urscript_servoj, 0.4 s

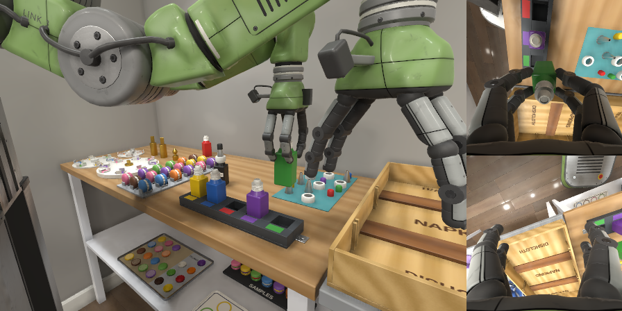R joints 42 -34 86 67 105 165 -27, 340 -429 1071, 0 0 -100, 0 100 0, 126, tips 18 -74 147, 18 74 147, -18 74 147, -18 -74 147. L joints -47 21 40 49 123 144 14, 437 -185 1039, -1 1 -100, 92 40 0, 34, tips 18 24 146, 18 -25 146, -18 -24 146, -18 25 146. Torso joints 840. Base. Camera 83 -563 1170, 49 84 -25, 86 -51 -4
servoj([0.7259, -0.5969, 1.4973, 1.1647, 1.8271, 2.8800, -0.4689]) # right
rq_move(0) # right
set_thumb([0.018, -0.074, 0.147]) # right
set_index([0.018, 0.074, 0.147]) # right
set_middle([-0.018, 0.074, 0.147]) # right
set_ring([-0.018, -0.074, 0.147]) # right
servoj([-0.8215, 0.3620, 0.7045, 0.8606, 2.1450, 2.5136, 0.2389]) # left
rq_move(187) # left
set_thumb([0.018, 0.024, 0.146]) # left
set_index([0.018, -0.025, 0.146]) # left
set_middle([-0.018, -0.024, 0.146]) # left
set_ring([-0.018, 0.025, 0.146]) # left
set_torso([0.840])
set_base([0.000, 0.000, 0.0000])

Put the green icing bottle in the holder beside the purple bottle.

servoj([0.7248, -0.5964, 1.4972, 1.1639, 1.8270, 2.8807, -0.4683]) # right
servoj([-0.8731, 0.3740, 0.5046, 0.9266, 2.3196, 2.2694, 0.3859]) # left
rq_move(217) # left
set_thumb([0.018, 0.011, 0.142]) # left
set_index([0.018, -0.006, 0.140]) # left
set_middle([-0.018, -0.006, 0.140]) # left
set_ring([-0.018, 0.006, 0.140]) # left
set_base([0.000, 0.000, -0.0003])
